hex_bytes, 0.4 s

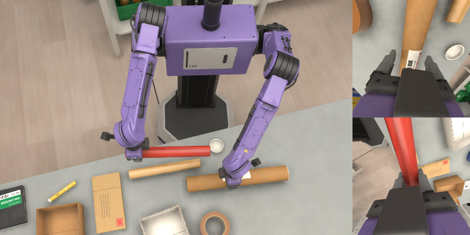R -135 1131 338, 1 100 0, 2 0 -100, 37. L 196 1305 290, 0 100 0, -12 0 99, 80. Base. Camera 1377, 0 92 38, 100 0 0

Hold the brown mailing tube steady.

800800800800800800B638057FB995800800800262800800800
